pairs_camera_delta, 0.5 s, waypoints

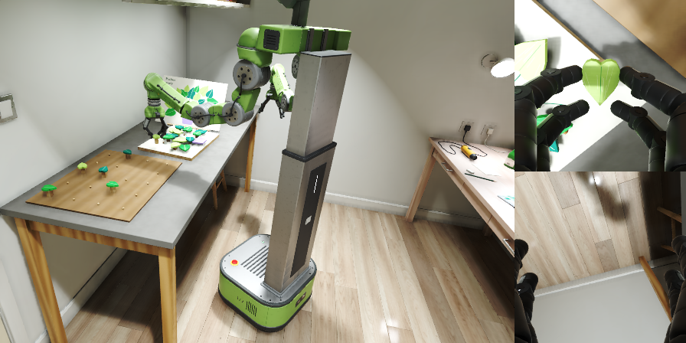R 89 -363 2000, -10 89 45, -90 -28 34, 126, tips 18 -74 147, 18 74 147, -18 74 147, -18 -74 147. L -502 -183 1588, -10 89 45, -90 11 -42, 31, tips 18 24 147, 18 -23 147, -18 -18 145, -18 19 145. Base. Camera 714, 10 -89 -45

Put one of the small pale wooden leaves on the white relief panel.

R: position x=+0 y=+0 z=+0 | L: position x=-1 y=-17 z=+32 rotation rx=+3.4 ry=-29.7 rz=-15.3 grip=-15 thumb thumb_x=+0 thumb_y=-5 thumb_z=-1 index index_x=+0 index_y=+6 index_z=-1 middle middle_x=+0 middle_y=+0 middle_z=+0 ring ring_x=+0 ring_y=+0 ring_z=+0 | base forward=+0 left=+0 turn_left=+0.0
